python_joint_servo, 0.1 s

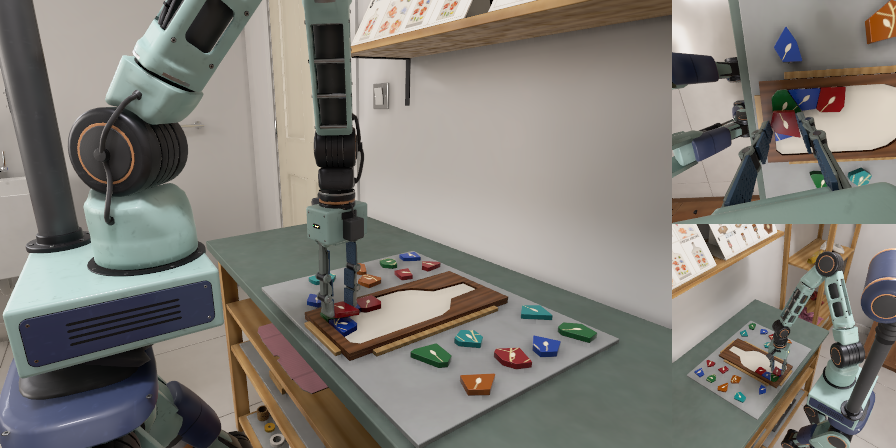R joints 37 34 43 140 -58 26 -46, 338 17 70, 0 1 -100, 98 22 0, 44. Torso joints 345. Base. Camera -7 -606 419, 46 84 -27, 87 -49 -3
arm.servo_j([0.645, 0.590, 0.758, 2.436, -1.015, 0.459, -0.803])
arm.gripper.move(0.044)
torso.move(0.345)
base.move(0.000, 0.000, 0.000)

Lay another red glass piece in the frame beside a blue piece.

arm.servo_j([0.804, 0.619, 0.773, 2.422, -1.066, 0.483, -1.109])
arm.gripper.move(0.037)
